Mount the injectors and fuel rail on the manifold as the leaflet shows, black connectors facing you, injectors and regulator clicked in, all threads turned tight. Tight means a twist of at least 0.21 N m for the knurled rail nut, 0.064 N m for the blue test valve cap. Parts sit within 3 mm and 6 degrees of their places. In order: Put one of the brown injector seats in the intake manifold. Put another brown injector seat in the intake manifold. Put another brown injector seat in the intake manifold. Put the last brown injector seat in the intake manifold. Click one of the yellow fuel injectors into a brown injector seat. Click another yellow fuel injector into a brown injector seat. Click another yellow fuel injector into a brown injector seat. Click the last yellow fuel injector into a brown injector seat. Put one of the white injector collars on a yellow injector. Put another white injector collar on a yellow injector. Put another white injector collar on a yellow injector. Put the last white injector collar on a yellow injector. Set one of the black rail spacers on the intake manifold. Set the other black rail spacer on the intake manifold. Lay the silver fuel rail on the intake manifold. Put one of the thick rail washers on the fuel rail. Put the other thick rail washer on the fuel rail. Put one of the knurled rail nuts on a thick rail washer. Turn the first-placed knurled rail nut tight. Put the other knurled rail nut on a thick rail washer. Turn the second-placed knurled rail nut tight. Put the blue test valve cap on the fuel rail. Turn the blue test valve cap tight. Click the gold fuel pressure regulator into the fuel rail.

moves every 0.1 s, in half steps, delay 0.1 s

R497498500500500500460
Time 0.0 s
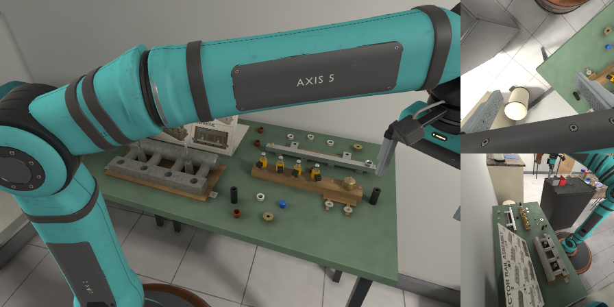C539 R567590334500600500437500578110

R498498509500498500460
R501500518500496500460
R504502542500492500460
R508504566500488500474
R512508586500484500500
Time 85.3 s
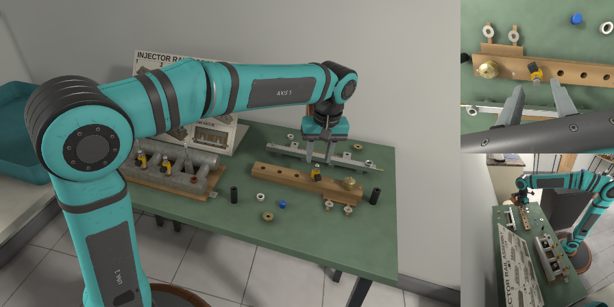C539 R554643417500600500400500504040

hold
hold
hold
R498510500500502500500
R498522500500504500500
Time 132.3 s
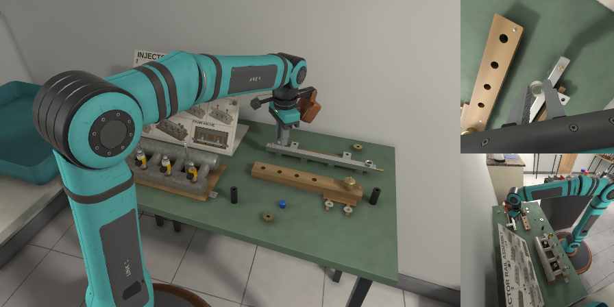C539 R531647446501600500468501595020

R382474443499480502500
R382474444501480503500
R383474444502480501500
R383474443502482501500
R384474442500480500500
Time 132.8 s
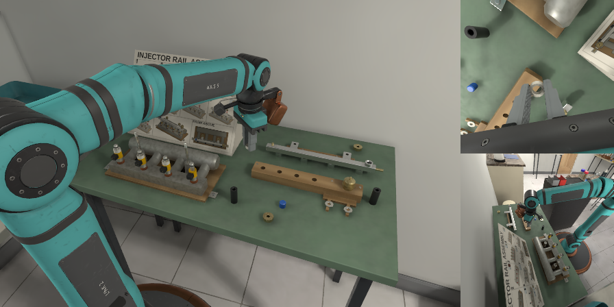C539 R505642434501600500454500589020

R383474442499480502500
R383474442499480502500
R384474444499482502500
R387474447499482502500
R398476450499484502500
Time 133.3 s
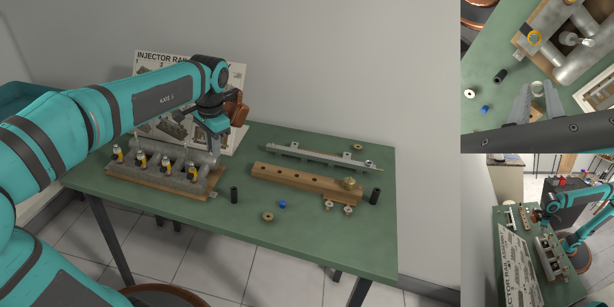C539 R480637422501600500441501581020

R425488464500488503500
R454504477500492503500
R478514489
R490512497
R496506499
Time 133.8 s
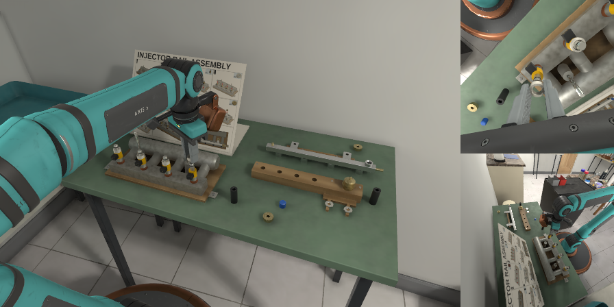C539 R467637415500600500436500576020

R498502499
hold
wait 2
R498502499503500497500
R498508499504500495500
R498512499505500494500
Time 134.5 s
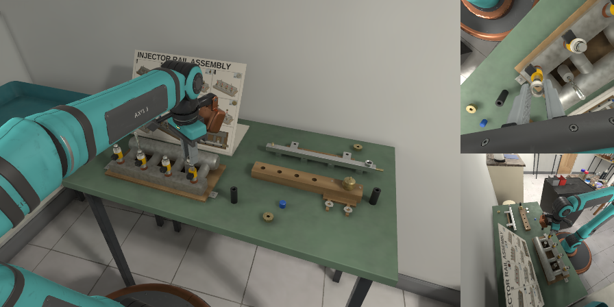C539 R467638415500600500436500576020

R500514500
R501516498503500497500
R500518497
R498524499
R498528499
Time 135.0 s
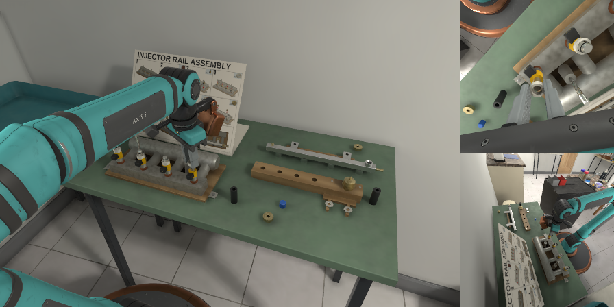C539 R467641415503600502435500576020

R498524499
R498514499
R498506499
R498502499
hold
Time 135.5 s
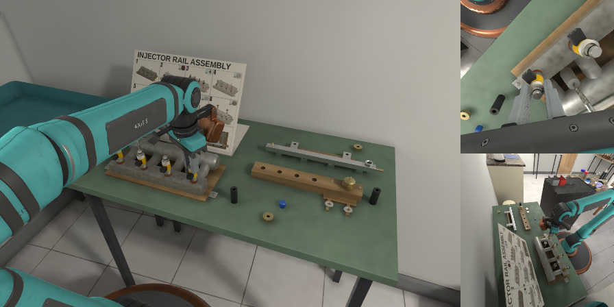C539 R467646415503600502435500576020

hold
hold
R498498499501500498515
hold
hold
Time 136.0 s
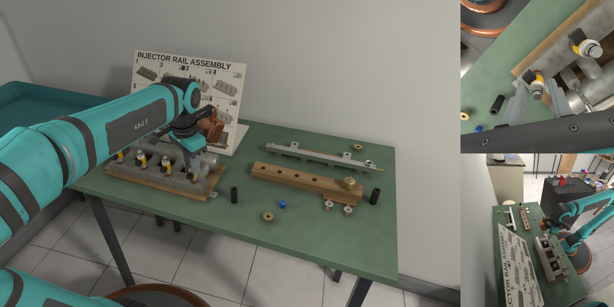C539 R467646415503600503436500576035

hold
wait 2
R498486499
R498472499
R501454498
R505446497497498500503
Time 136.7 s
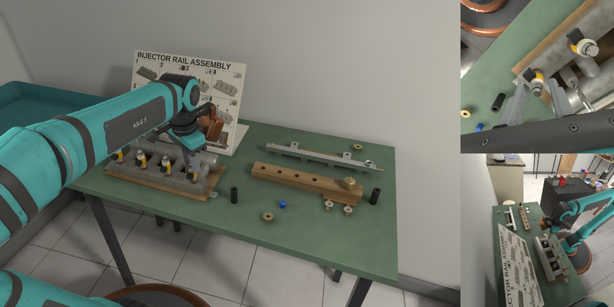C539 R467644415503600503435500576035

R521450491497490500500
R541462482497480500500
R562482475499468502500
R577502468497460503500
R586528465497456503500
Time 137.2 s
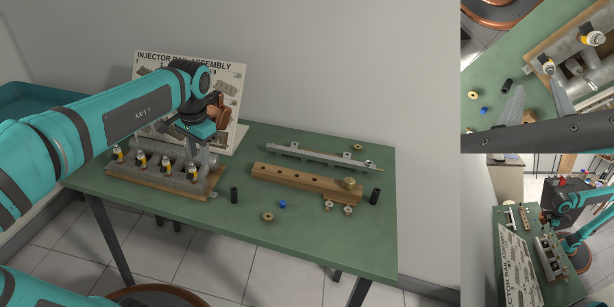C539 R475636412502600502426500567038

R587548463497456503500
R584562466498458501500
R575564469497462499500
R554554477497472499500
R529542486497484499500
